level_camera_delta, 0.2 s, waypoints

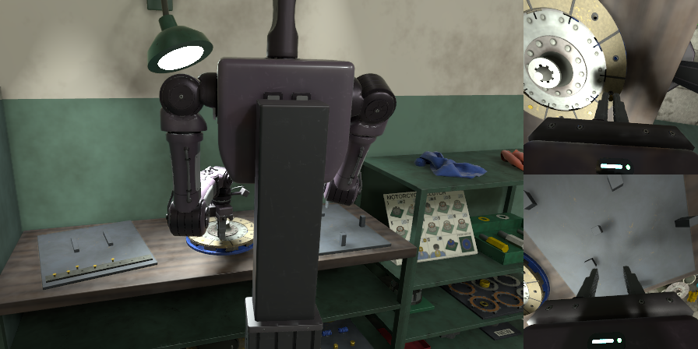R 235 562 1493, 0 100 0, 100 0 -5, 45. L -123 623 1332, 0 100 0, 38 0 -93, 8. Base. Camera 689, 1 29 96, 100 -3 0

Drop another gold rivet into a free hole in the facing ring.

R500500500 L500505500500500499492 B500500500
